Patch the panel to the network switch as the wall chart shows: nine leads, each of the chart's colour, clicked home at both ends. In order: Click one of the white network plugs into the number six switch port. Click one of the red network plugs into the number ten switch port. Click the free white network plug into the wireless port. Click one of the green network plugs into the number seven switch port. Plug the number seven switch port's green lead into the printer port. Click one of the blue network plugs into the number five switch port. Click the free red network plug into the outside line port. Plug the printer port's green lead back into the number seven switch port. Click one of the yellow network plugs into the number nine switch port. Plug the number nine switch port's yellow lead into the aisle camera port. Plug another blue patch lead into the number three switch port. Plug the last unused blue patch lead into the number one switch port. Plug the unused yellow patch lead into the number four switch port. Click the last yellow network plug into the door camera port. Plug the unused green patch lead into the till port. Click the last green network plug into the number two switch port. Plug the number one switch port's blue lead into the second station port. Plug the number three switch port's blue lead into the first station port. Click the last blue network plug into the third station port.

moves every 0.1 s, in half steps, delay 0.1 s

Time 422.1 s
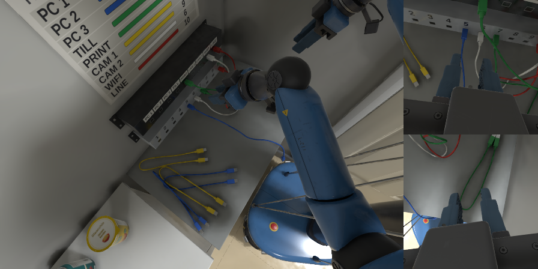C563 R557603370454587514529500596028e625586303 L495608335441569542557500582028e552588236

L504530501500498500500
L500552510500496500500
L493570526500496500500
L479574544
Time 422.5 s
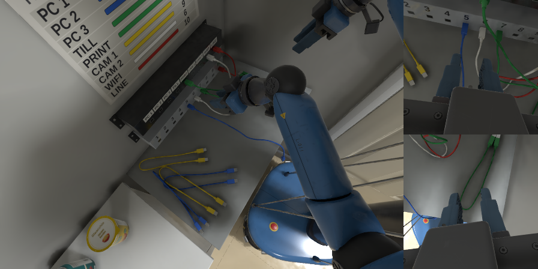C563 R557602370454587514529500596028e626586303 L495616336440569540555500583028e552588236

L460568560
L448554563500500500500
L450542554
L460532540500500500500
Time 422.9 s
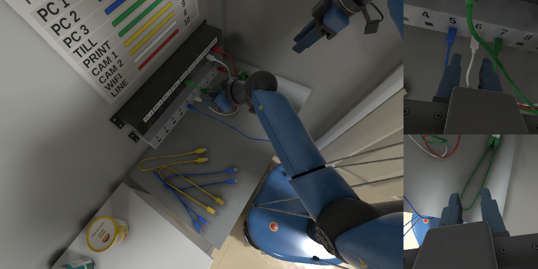C563 R557603370454587514529500596028e626586303 L486630349439569540555500584028e548586248

L469524525
L475520518
L479520515
L484516512
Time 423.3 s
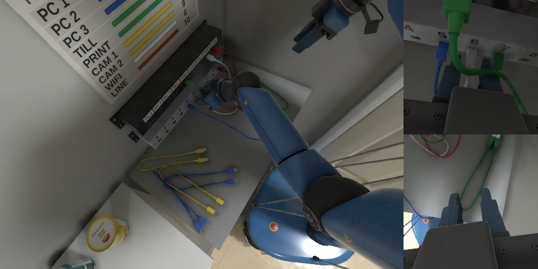C563 R557602370454587514529500596028e626586303 L479636354439569540555500584028e543583257

hold
L498502500
hold
hold
